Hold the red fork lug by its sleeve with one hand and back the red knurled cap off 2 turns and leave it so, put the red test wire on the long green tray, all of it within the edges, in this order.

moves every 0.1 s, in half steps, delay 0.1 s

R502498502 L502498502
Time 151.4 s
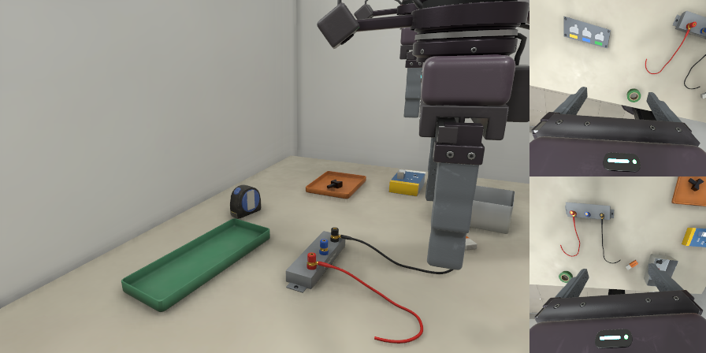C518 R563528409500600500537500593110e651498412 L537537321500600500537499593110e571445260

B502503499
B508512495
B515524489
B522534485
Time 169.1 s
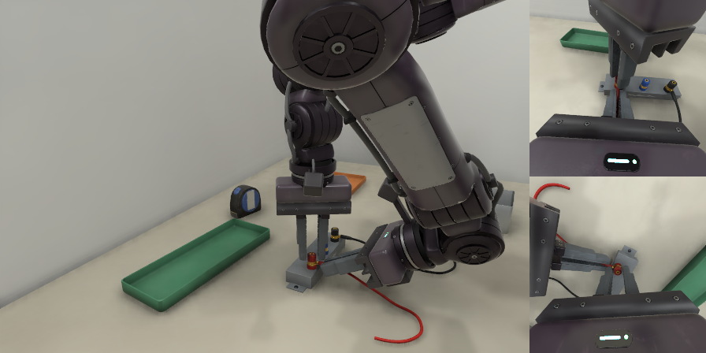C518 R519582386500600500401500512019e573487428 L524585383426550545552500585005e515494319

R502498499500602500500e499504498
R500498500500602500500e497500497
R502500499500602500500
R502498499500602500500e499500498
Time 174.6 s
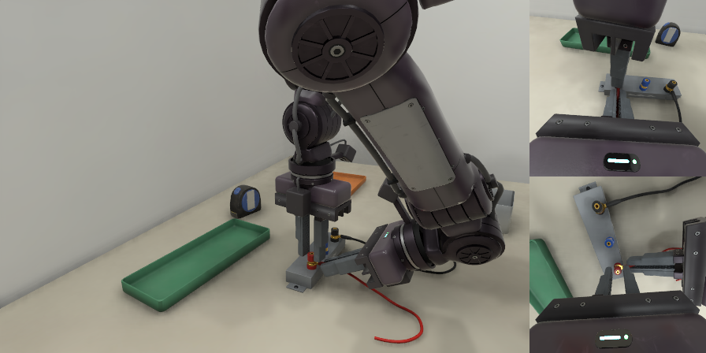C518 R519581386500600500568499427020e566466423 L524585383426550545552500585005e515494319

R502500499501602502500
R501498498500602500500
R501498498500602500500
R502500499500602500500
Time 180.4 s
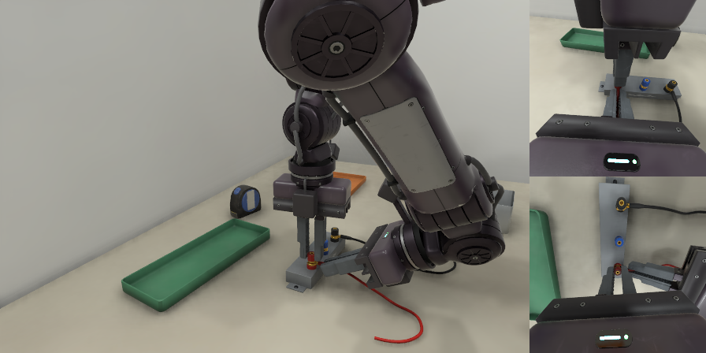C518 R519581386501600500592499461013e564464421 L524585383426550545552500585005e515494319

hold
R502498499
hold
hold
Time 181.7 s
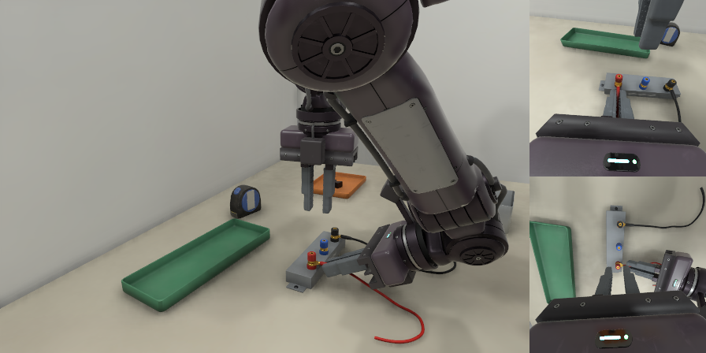C518 R523562393499600500592501461020e571450429 L525585382426550545552500585005e515494319

R550468581 L518488490499500498500
R548478582 L512474492497500497500
R548484584e568504559 L505456496496500493500
R548490584e573524562 L499438498495500489500
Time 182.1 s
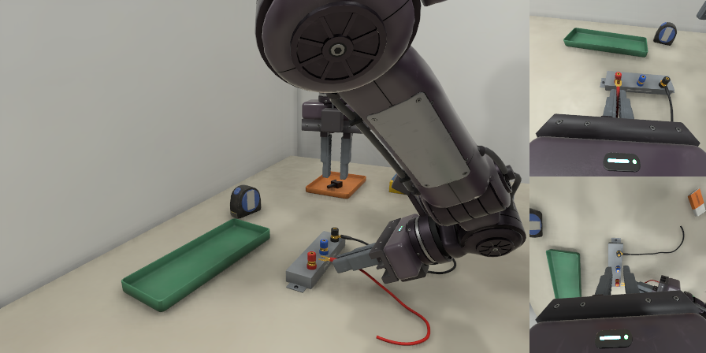C518 R533555411499600500592501461020e584443442 L528581380427552544552501585005e514494316

R550494581e572524551 L496426501493502490500
R544496570e562518538 L493422504495514491500
R535496560e553522530 L490422507495528491500
R525498542e537516518 L485420513495534491500e473440439
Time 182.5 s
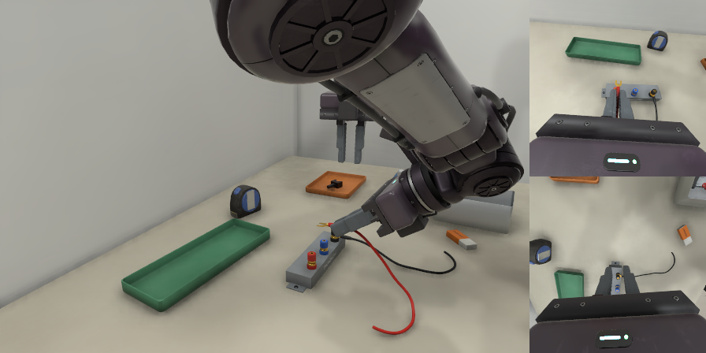C518 R543554428499600500592501461020e601447454 L527565381435560547559500581005e508492301

R517500528 L477422515496534493500e481444437
R508498512 L470426519494534494500e485448438
L465432521494534494500
R501498498 L455438524493534496500
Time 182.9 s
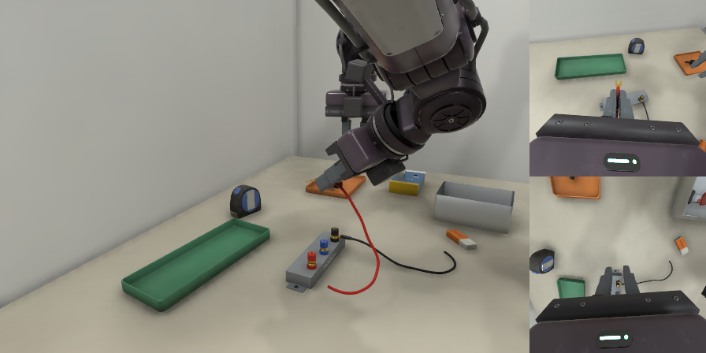C518 R546554434500600500592500461020e608449457 L522548386453566559578499563005e504480287

L450446528493534498500
L446458529495534497500
L442468530495534497500e500464479
L440478531496534499500e500472494
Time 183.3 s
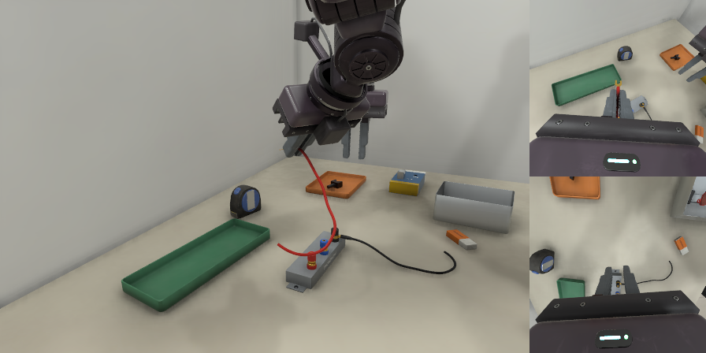C518 R546554434500600500592500461020e608449457 L510538392471570566591500541005e503469278

L440486531496536499500
L441496526498534501500
L445504525500532500500
L450512521500532500500
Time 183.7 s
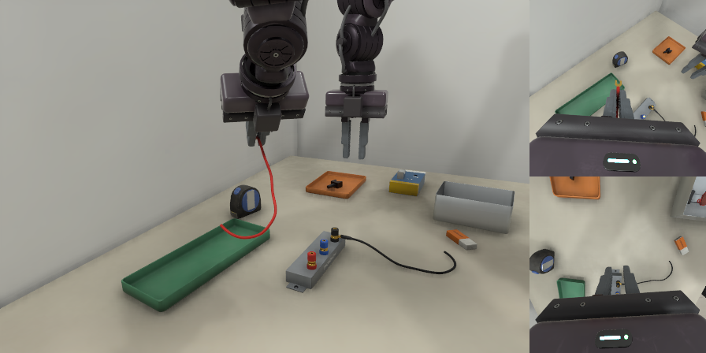C518 R546554434500600500592500461020e607449457 L496536399488571569599501515005e503464277

L453516518498530501500
L458520515500526500500
L464522513500524500500e496504543
L469522509502522499500e496502543
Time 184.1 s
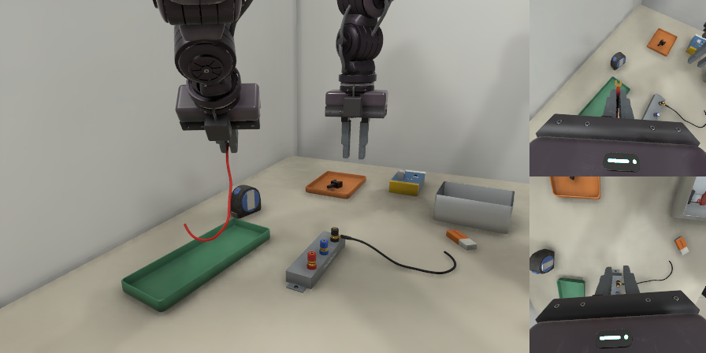C518 R546554434500600500592500461020e608449457 L486540403504572570600501493005e502466284

L471518509502520499500e500508542
L476522505502518499500
L482524501502516499500
L485520500502514499500
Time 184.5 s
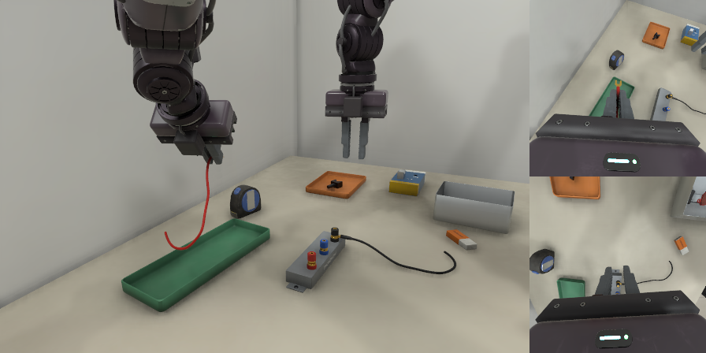C518 R546554434500600500592500461020e608449457 L480545405516571569597501477005e502467291

L489518499502512499500
L493516498504508499500
L495514497504506499500
L497510497502506499500
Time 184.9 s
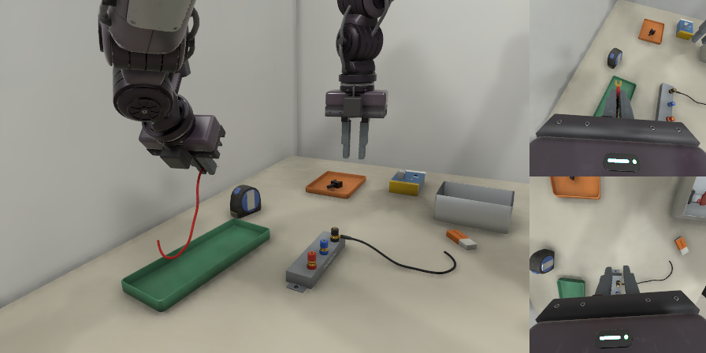C518 R546554434500600500592500461020e608449457 L477549405521569569595500470005e503470296

L499506496
hold
hold
hold
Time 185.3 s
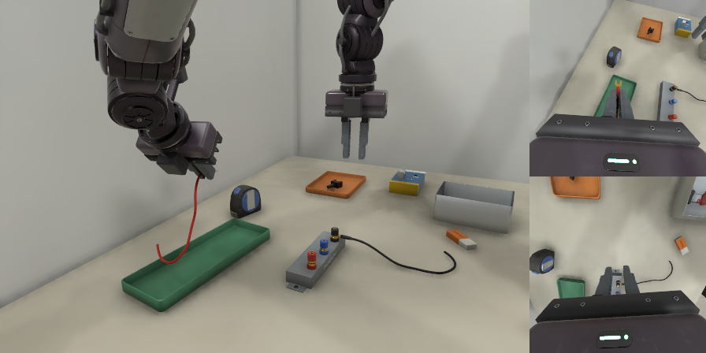C518 R546554434500600500592500461020e608449457 L477551405524569569595500467005e503471298

hold
hold
L501498498
R501498498
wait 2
L504504499500502500500
L504512501
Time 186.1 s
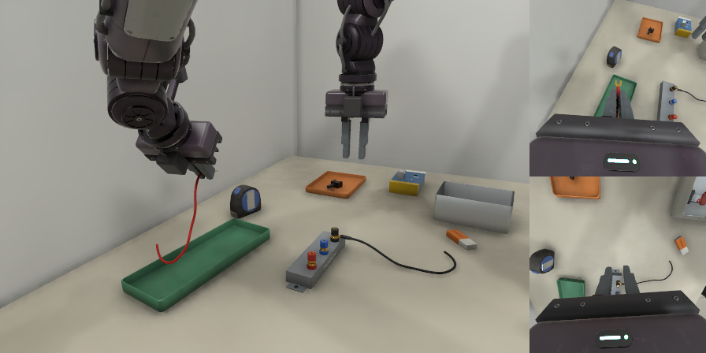C518 R546554434500600500592500461020e608449457 L476551405524569569594500467005e503471298

L504522501
L504530501
L504538501
L506544500
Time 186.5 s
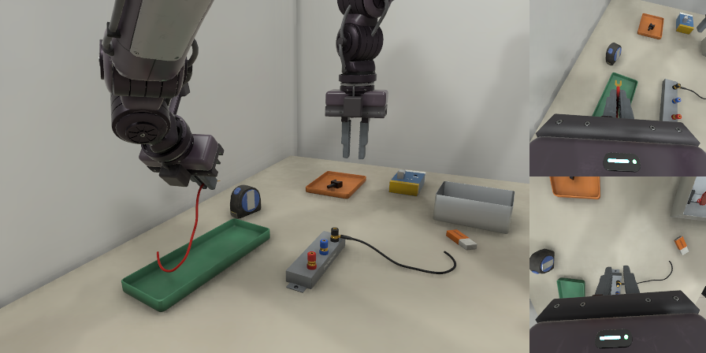C518 R546554434500600500592500461020e608449457 L477557406524569569594500466005e503474300

L510550505
L514552511
L519552515
L520552517497500503500
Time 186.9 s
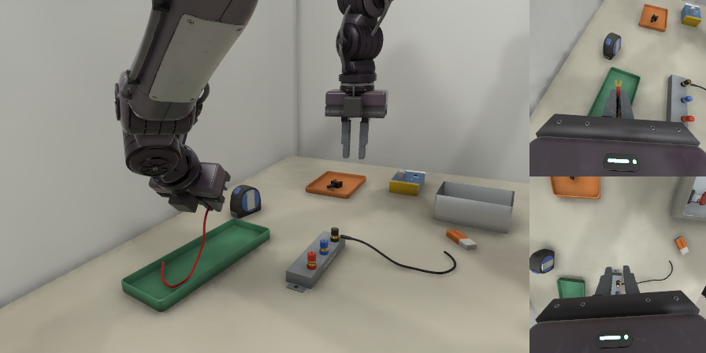C518 R546554434500600500592500461020e608449457 L479568408524569568594500466005e506481304

L520552517495500504500
L519550515494498502500
L516546512494498502500
L511540509494500502500
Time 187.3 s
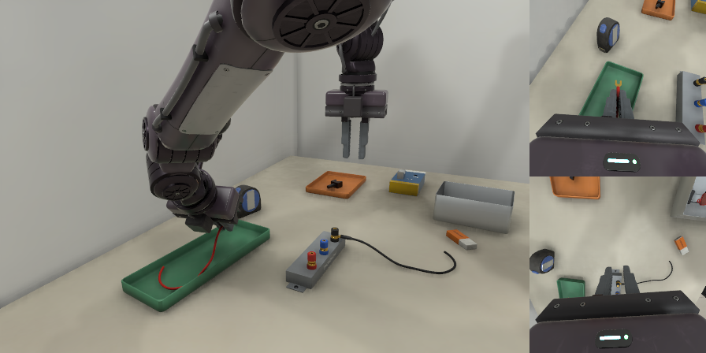C518 R546554434500600500592500461020e608449457 L482579412523571566594500466005e510488312

L510534505494500502500
L507526502
L506518498499500502500
L505510496499500502500
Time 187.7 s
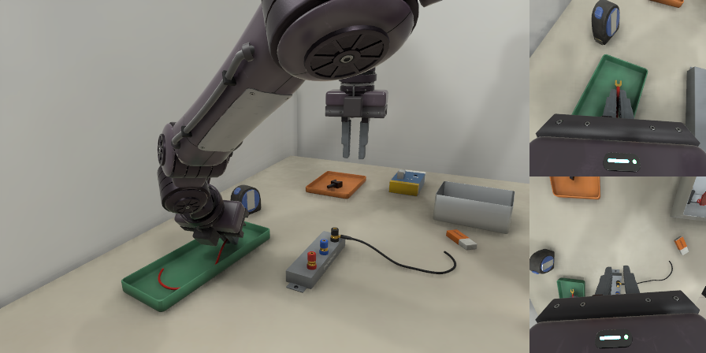C518 R546554434500600500592500461020e608449457 L484587414522574564594500467005e515493320

L503502497
L501498498
hold
hold
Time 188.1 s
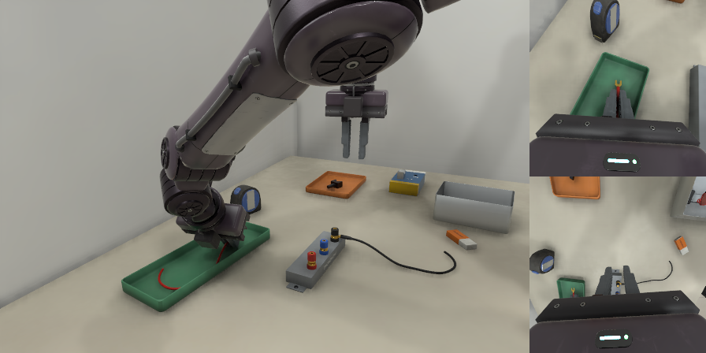C518 R546554434500600500592500461020e608449457 L484589414522574563594501466005e516494321

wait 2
L505496494
hold
L503496495
L503496495
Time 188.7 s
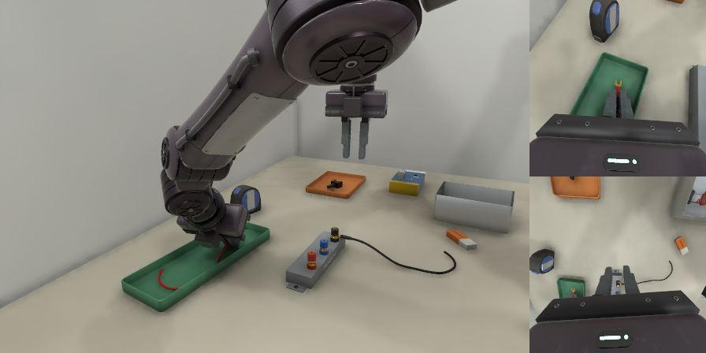C518 R546554434500600500592500461020e608449457 L485588414522574563594501467005e516494320

hold
hold
L503498495500500500513
hold
hold
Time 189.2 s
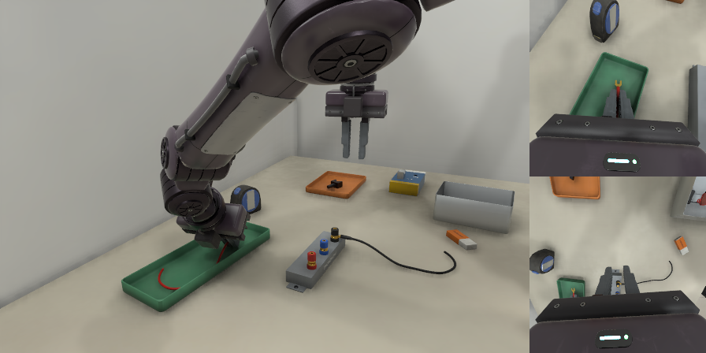C518 R546554434500600500592500461020e608449457 L484588414522574563594501467005e516494320

L503496497
hold
hold
hold
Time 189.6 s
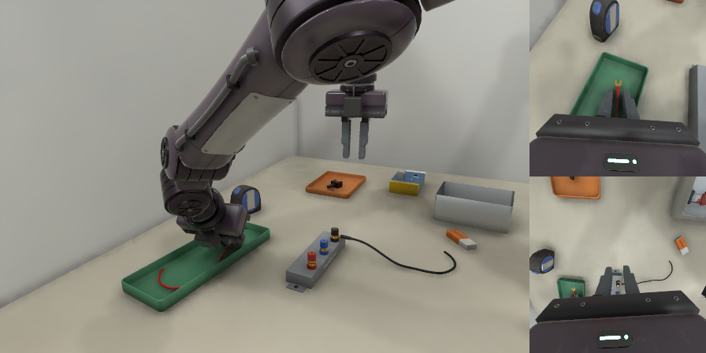C518 R546554434500600500592500461020e608449457 L484588414522574563594501466018e516494320

hold
L502474493500500500512
L501448489
L496426478e461444460
L492418467
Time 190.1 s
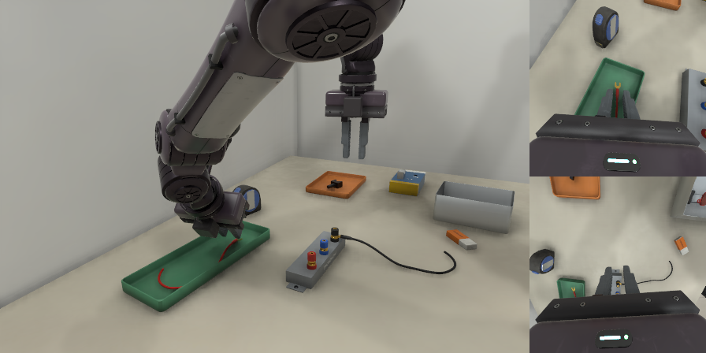C518 R546554434500600500592500461020e608449457 L484583413522574563594501467018e512490316

L488422462
L490434461
L492454467
L495470476
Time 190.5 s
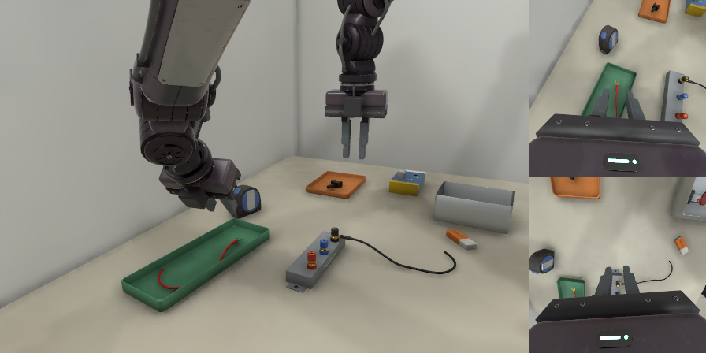C518 R546554434500600500592500461020e608449457 L482567406521574563594501467030e505477304

L499486490
hold
hold
L501498498
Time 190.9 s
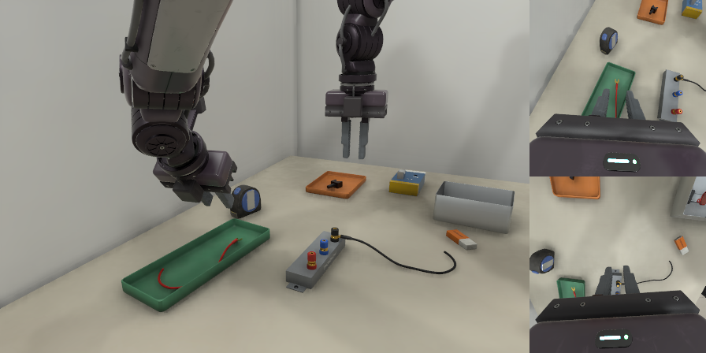C518 R546554434500600500592500461020e608449457 L481563403522574563594500467030e504475300

R501498498
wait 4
L501500498
hold
hold
hold
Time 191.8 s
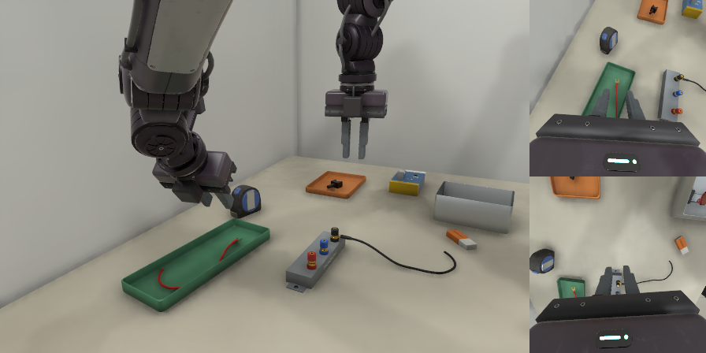C518 R546554434500600500592500461020e608449457 L481563403522574563594500467030e504475300

hold
hold
hold
hold
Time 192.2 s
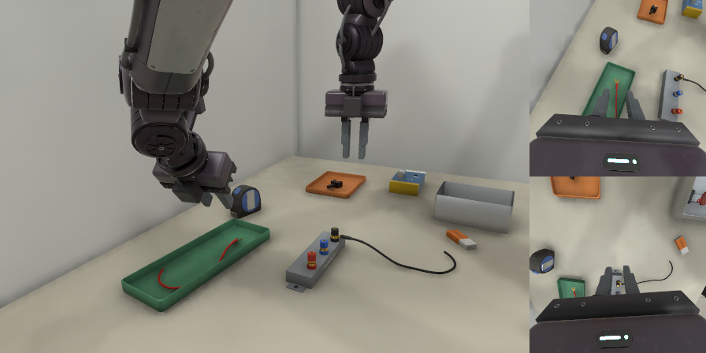C518 R546554434500600500592500461020e608449457 L481563403522574563594500467030e504475300

hold
hold
hold
hold
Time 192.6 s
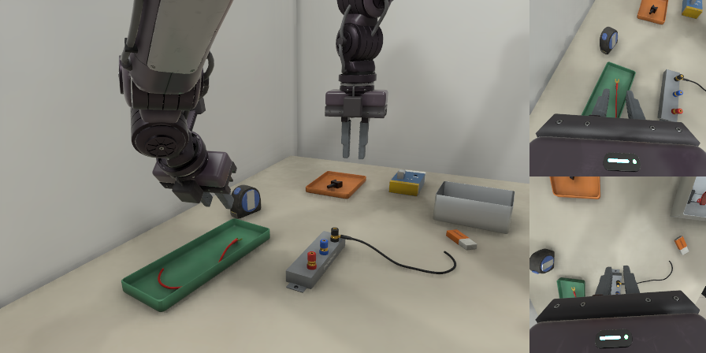C518 R546554434500600500592500461020e608449457 L481563403522574563594500467030e504475300

done
